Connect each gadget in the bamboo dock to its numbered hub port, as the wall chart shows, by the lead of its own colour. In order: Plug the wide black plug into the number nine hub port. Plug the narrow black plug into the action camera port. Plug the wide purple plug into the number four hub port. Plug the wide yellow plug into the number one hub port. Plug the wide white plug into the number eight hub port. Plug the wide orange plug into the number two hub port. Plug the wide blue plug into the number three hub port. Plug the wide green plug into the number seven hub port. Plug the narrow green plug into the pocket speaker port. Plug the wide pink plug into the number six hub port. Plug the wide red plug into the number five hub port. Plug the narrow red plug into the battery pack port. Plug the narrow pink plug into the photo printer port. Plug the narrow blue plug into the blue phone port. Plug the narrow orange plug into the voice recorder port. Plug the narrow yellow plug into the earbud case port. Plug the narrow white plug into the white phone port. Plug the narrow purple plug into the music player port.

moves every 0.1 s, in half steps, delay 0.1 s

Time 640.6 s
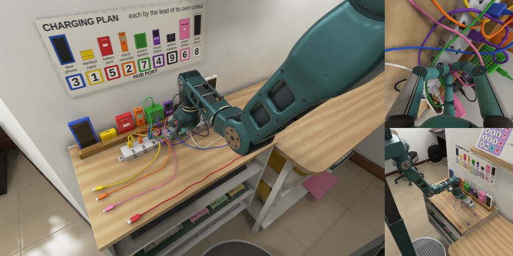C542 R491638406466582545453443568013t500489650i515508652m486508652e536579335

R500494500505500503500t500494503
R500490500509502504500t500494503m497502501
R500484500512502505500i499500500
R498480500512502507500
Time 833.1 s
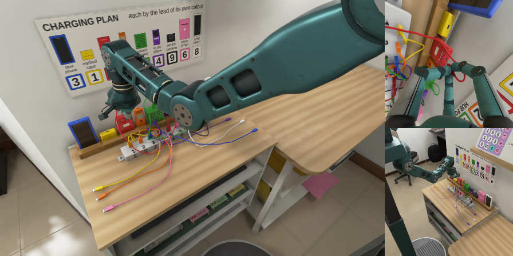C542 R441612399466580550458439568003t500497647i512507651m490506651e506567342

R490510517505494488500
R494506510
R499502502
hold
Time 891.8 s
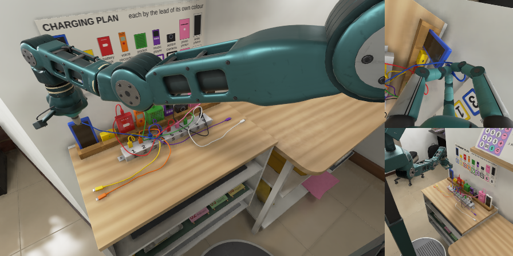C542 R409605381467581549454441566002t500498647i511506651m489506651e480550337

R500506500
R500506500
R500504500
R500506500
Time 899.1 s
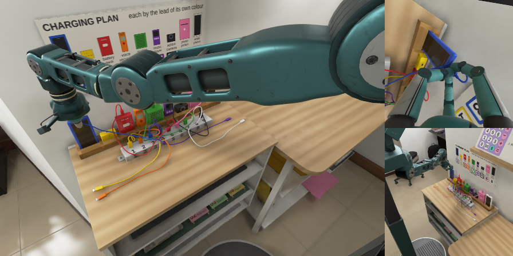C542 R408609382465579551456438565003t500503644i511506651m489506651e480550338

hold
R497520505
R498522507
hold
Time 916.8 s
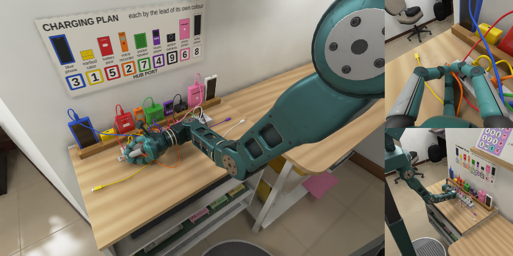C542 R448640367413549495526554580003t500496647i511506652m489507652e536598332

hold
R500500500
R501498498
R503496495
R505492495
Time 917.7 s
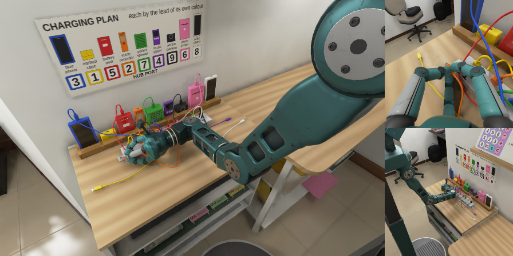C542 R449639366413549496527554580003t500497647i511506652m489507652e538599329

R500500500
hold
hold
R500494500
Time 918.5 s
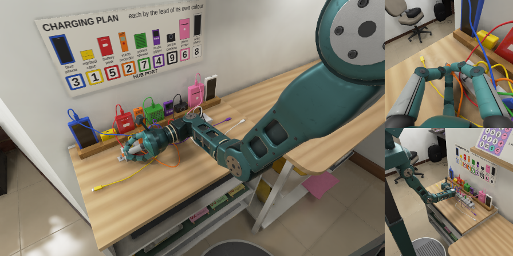C542 R449633366413549496527554580003t500497647i511506652m489507652e538596329

R500468500e499462502
R500482500e499476502
hold
hold
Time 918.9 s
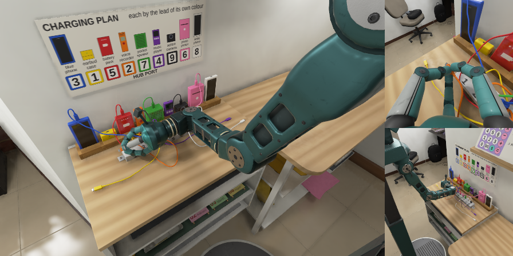C542 R449628365413549496527554580003t500497647i511506652m489507652e538588329

hold
hold
R502480500506496499500
R504462501513492495500
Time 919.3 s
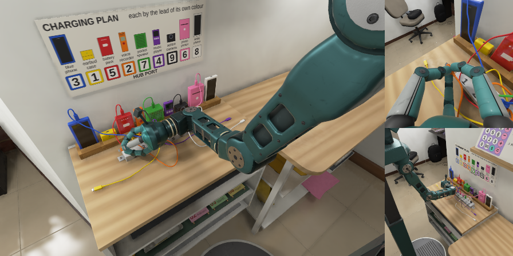C542 R449626365413550495526553581003t500497647i511506652m489507652e538588329

R507446504522488490500
R511438512532486488500
R515436525541486483500
R516440537546486480500
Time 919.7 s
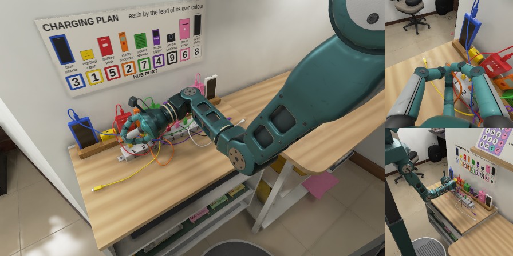C542 R452615367418557498522534591003t500497647i511506652m489507652e538588328

R514450548550488477500
R514464554550490477500
R513474559550490479500
R509484560550490477500
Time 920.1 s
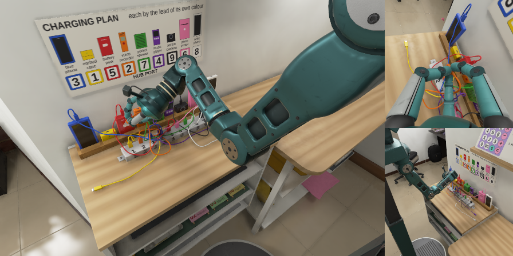C542 R455606379428567516516495599003t500497647i511506652m489507652e535586333

R507494558549490475500
R504500557549490475500
R501506553548488471500
R498512550545486468500
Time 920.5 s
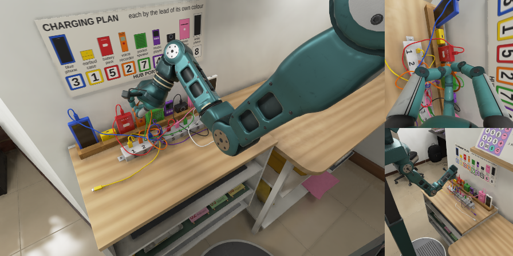C542 R457605392438570536504457590003t500497647i511506652m489507652e530583338

R493514547541482465500
R491516544536482462500
R486516541529482462500
R483516537520484464500
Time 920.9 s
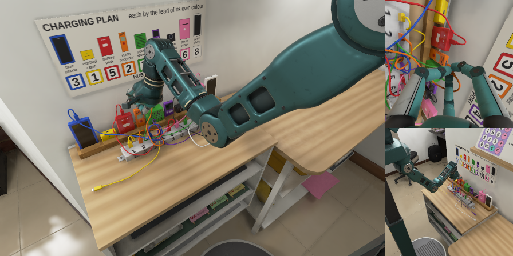C542 R456608403452572549478435573003t500497647i511506652m489507652e522579341

R481514532511488468500
R484512525504492474500
R488508518500494484500
R494504510499496490500
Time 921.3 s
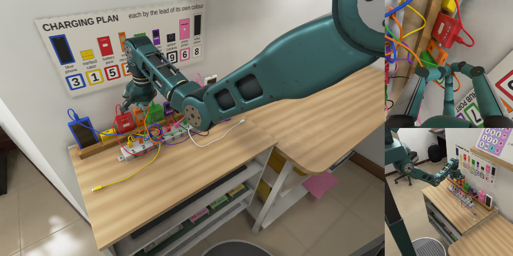C542 R452612409463578551457438565003t500497647i511506652m489507652e512571346

hold
hold
R500498500500502500500
hold
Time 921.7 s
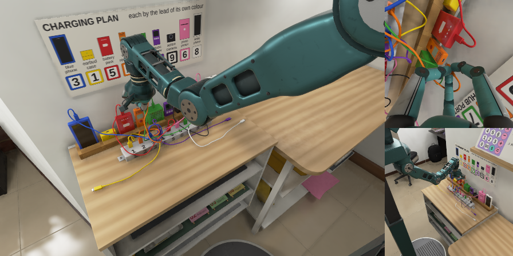C542 R452612410465579550455439565003t500497647i511506652m489507652e510568347

hold
hold
hold
R499504502493500496500
R497508505488498493500
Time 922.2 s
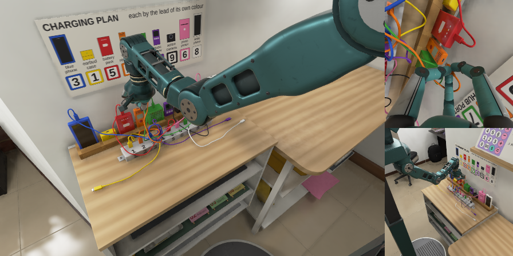C542 R452612410466580550455440566003t500497647i511506652m489507652e510568347

R497510505492498494500
R498510500497500497500
R500506498
R500506500
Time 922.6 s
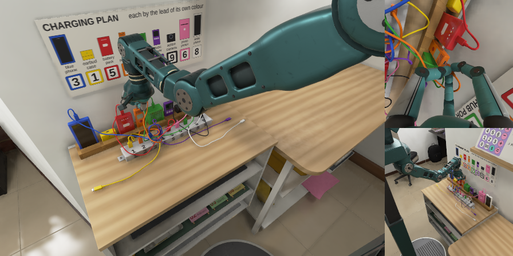C542 R451614411469584545452445569003t500497647i511506652m489507652e508564350

R500506500
R500506500
R500506500
R500506500
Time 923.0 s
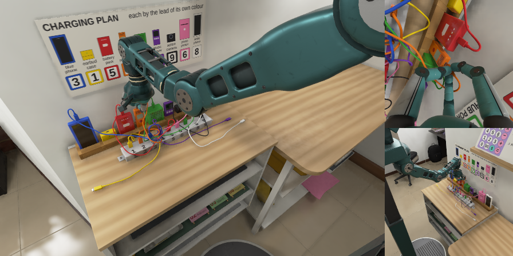C542 R451615411469583545452445568002t500497647i511506652m489507652e508564350

hold
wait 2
R500500500
R502494500
R502492500
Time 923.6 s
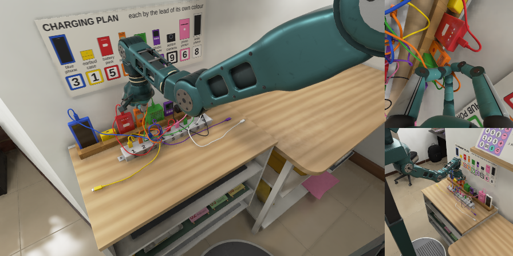C542 R451615411469583545452445568002t500497647i511506652m489507652e508564350

hold
R500498502
hold
R500502502
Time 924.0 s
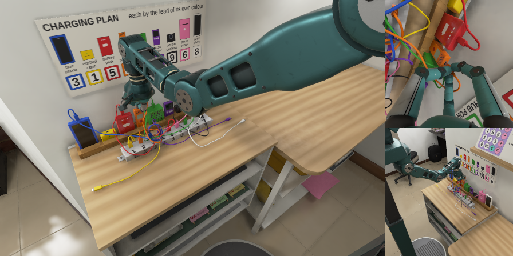C542 R452615411469584545452445569002t500497647i511506652m489507652e508564350

R500504500
R500506500
R500506500
hold
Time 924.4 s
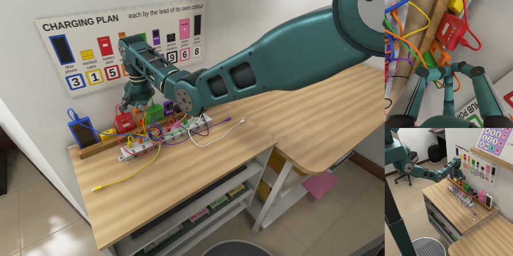C542 R452615411469584545452445568002t500497647i511506652m489507652e508564350

R502506500
R500506500
R500504500
hold
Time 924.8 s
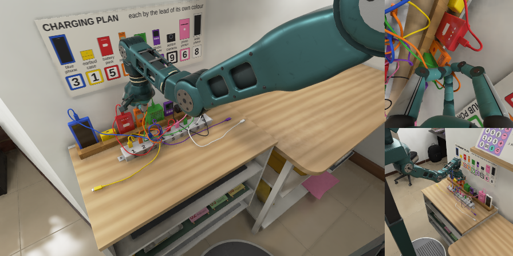C542 R452616411469583545452445568002t500498646i511506652m489507652e508564350

hold
hold
R500506500t500510493i472484479m528484479
R500510500
R500512500
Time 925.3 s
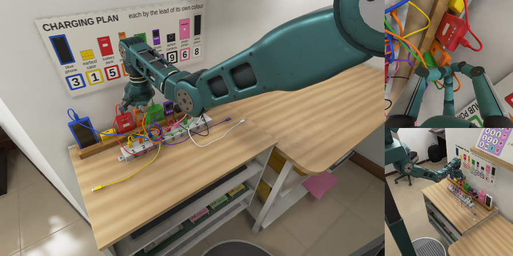C542 R452616411468583546452445568002t500498646i511506652m489507652e508564350

R502514500
R502516500
R500518500
hold
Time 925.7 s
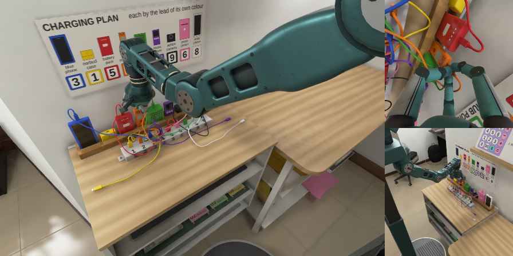C542 R452617411468583546452444568001t500500645i511506651m489507652e508564350

Rt500508495
hold
hold
hold
R501516498t500509494i471483477m530483477
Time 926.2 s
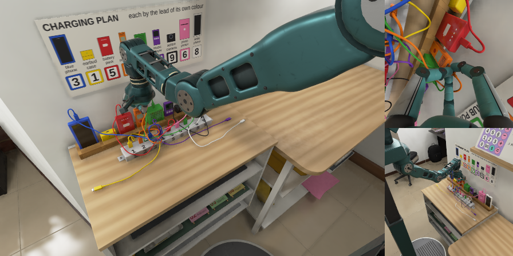C542 R452617411468583546452444568000t500500645i511506651m489507652e508564350

R501518498
R500520500
R500522500t500508495
hold
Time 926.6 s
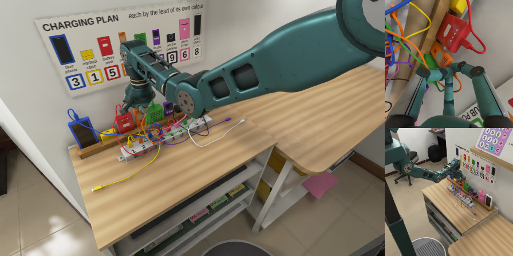C542 R452617411468583546453444568001t500502644i511506651m489506652e508565350

R501522498
hold
hold
hold
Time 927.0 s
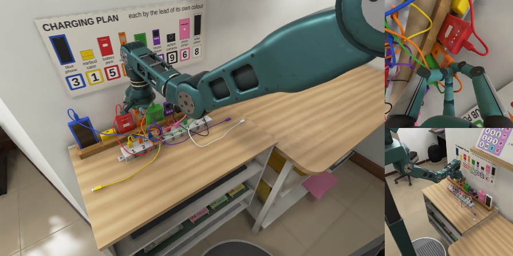C542 R452619410468583546453444568002t500502644i511506651m489506652e508565350

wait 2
R500510500i470483477
R500508500
R500504500
hold
R502502500
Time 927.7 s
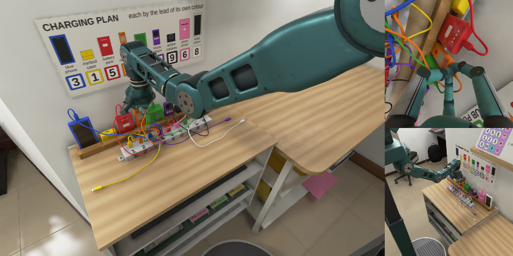C542 R452618410468583546452445568002t500502644i511506651m489506652e508565350

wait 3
Rt500505497i473484480m528484480
Rt500495502i485491490m515491490
Rt500483507i500500499m500500499
Rt500479508i506503501m495503501
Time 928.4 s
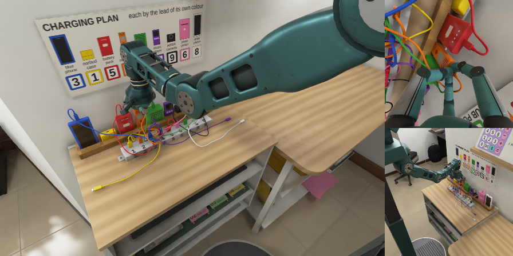C542 R452618410469583545452445568002t500501645i511506652m489507652e508565350

Rt500482507i506504501m494503501
Rt500492503i506503501m495503501
Ri503501500m496502500
Rm497502500
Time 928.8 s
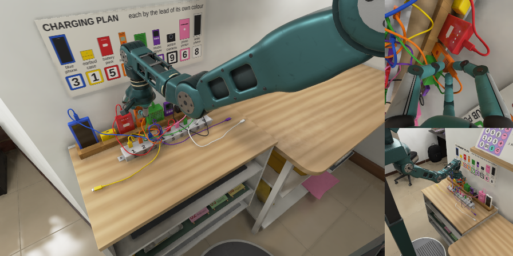C542 R452619410469584545452445569022t500480653i517510652m484509653e508565350

Ri499499500
Rt500501499m501500500
R501494496503500503500
R506484490510500508500m502499500
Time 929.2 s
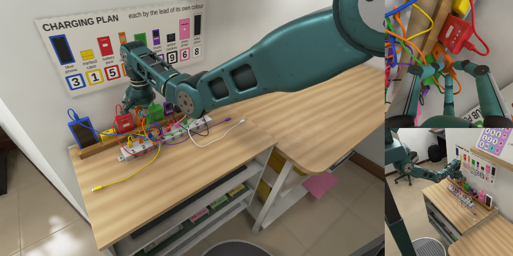C542 R452619410469584545452445568024t500480653i517510652m481511653e508565350

R513468480518500512500
R523448467525500516500
R527440460523504525500
R526446458510512532500
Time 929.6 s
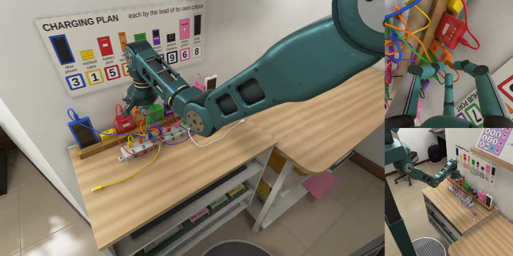C542 R455611406462574555457433561022t500481652i517510652m483510653e515575341

R518464458492520535500
R508484457476524535500
R501498454463528532500
R496506452457528527500
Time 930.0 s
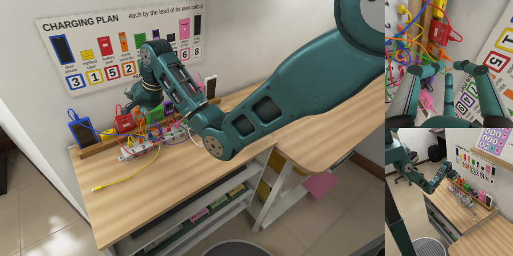C542 R458603396452566558488430570022t500481652i517510652m483510653e525583333

R492510446455528524500
R492512444454526520500
R491516442450526515500
R489520441450526513500
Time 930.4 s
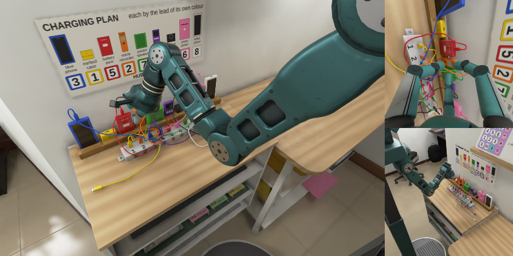C542 R457605383451576543515458590022t500481652i517510652m483510653e528585331

R487522441449524511500
R485524442447524511500
R485526442447524511500
R483530442447522509500
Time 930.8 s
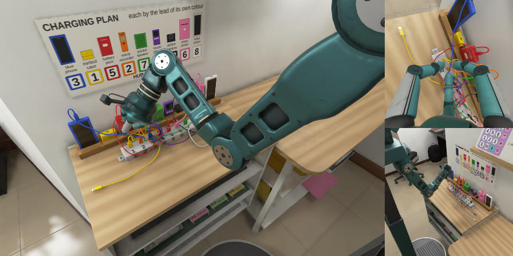C542 R454610370451584521535497594022t500481652i517510652m483510653e531586329

R480530445449522509500
R478532448449522509500
R477536452449522511500
R476540456447524511500
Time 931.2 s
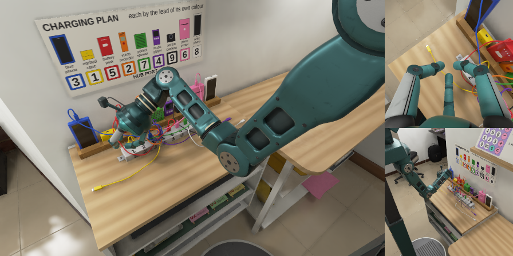C542 R450616358447585499548530583022t500481652i517510652m483510653e533587327

R477542460449524509500
R477542465451524509500
R478540471454524508500
R480536478462520506500
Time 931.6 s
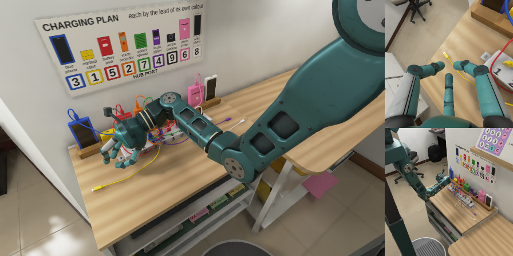C542 R444625349440576478557561555022t500481652i517510652m483510653e535589324

R484528486472516505500
R488520493481512505500
R493514496488508503500
hold
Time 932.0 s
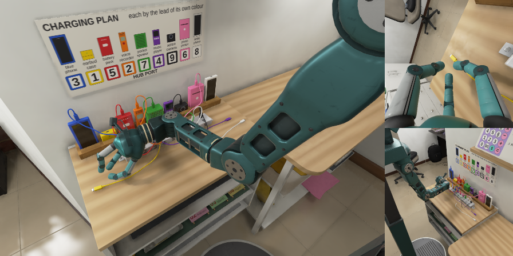C542 R440631345433568469560574531022t500481652i517510652m483510653e535589323

hold
hold
R502504500
R502514500e499514502
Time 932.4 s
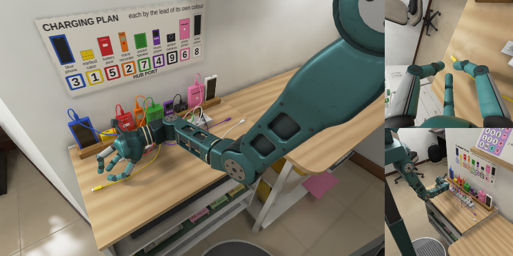C542 R440632345433567469560574529022t500481652i517510652m483510653e535589323

R500520500e499524502
R499518502e499522502
hold
hold
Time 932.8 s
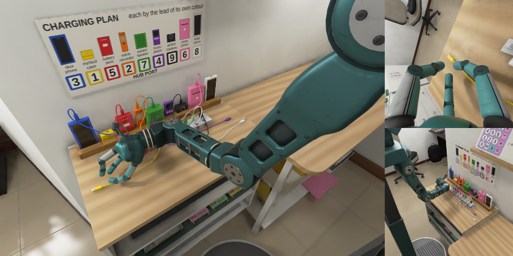C542 R440636345433567468560574529022t500481652i517510652m483510653e535592323

hold
hold
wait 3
R493506496
R485510489500500498500
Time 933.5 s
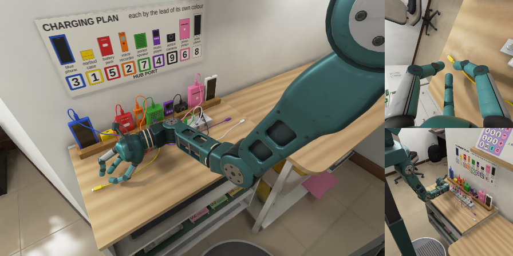C542 R440636345433567469560574529022t500481652i517510652m483510653e534592324

R476516488500498498500
R472520487
R474522486500500498500
R478524487
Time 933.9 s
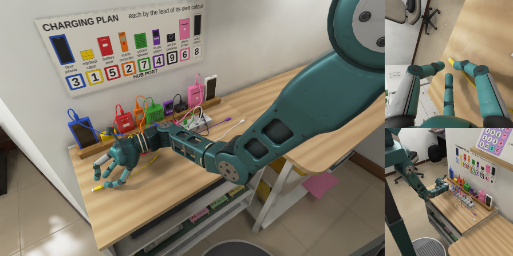C542 R435639343433567468561574529022t500481652i517510652m483510653e531591325

R481522490
R488518493
R493514498
R498508500
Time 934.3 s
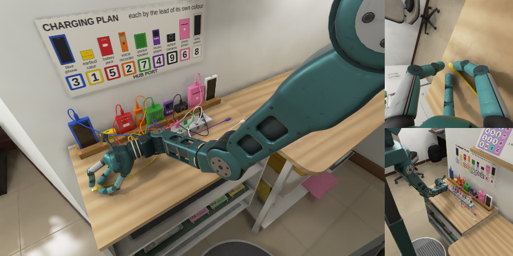C542 R431644340434568468561573529022t500481652i517510652m483510653e526589327

R500504500
hold
hold
R500504500t500504500i496498500m504498500
hold
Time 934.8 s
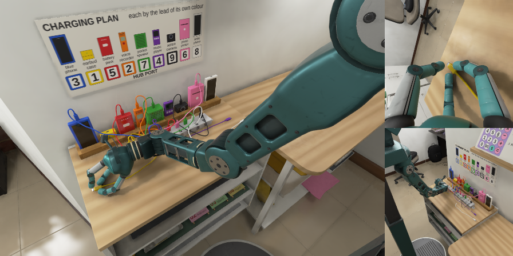C542 R431645340434568468561574529021t500481652i516509652m484509652e526589327

R500504500t500504500i496498500m504498500
R500504500t500501500i499500500m501500500
Rt500502499i496498498m504498498
Rt500504498i493496496m507496496
Ri493496496m507496496
